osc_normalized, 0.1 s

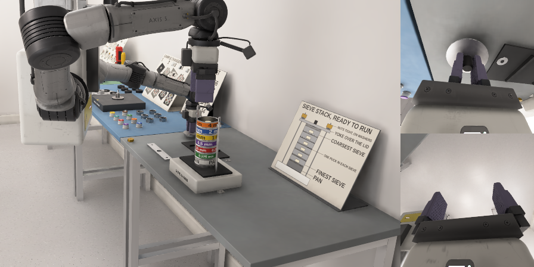R 386 -471 483, 0 0 -100, 0 -100 0, 94. L 502 683 41, 0 0 -100, 34 -94 0, 19. Base. Camera 245 -1536 721, 13 95 -30, 99 -12 5

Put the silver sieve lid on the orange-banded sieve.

[0.000, 0.000, 0.000, 0.000, 0.000, 0.000, -1.00, 0.010, -0.050, 0.113, 0.000, 0.000, 0.000, 0.80, 0.000, 0.000, 0.000]
